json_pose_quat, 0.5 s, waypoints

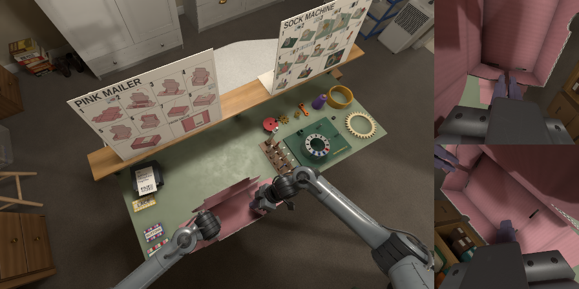R 293 -153 65, -22 42 -88, 93 -17 -31, 0. L 214 31 64, 0 0 -100, -89 -46 0, 10. Base. Head 0 68. Camera 217 0 943, 37 0 -93, 0 -100 0
{"right": {"position": [0.293, -0.153, 0.065], "rotation": [0.239, -0.764, -0.597, -0.046], "gripper": 0.000}, "left": {"position": [0.214, 0.031, 0.064], "rotation": [0.002, 0.853, -0.522, 0.000], "gripper": 0.010}, "base": [0.000, 0.000, 0.000], "head": [0.000, 1.187]}

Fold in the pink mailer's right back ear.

{"right": {"position": [0.325, -0.171, 0.084], "rotation": [0.283, -0.804, -0.520, -0.050]}, "left": {"position": [0.211, 0.031, 0.057], "rotation": [0.002, 0.853, -0.523, -0.002], "gripper": 0.012}, "head": [0.002, 1.187]}
